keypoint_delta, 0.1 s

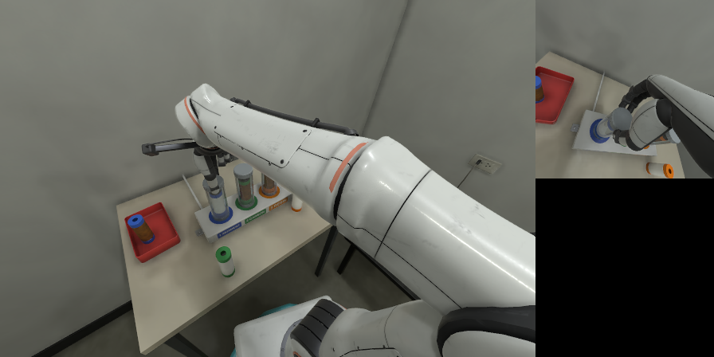R -165 410 448, 0 100 -1, -31 1 95, 51, tips 20 29 176, 34 102 178, 8 102 177, -15 61 79, -31 60 72. Camera 609, 0 67 75, 100 0 0

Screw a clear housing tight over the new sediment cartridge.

R499500500483501511523501488t505540489i498480495m500482494r500501500l501500500
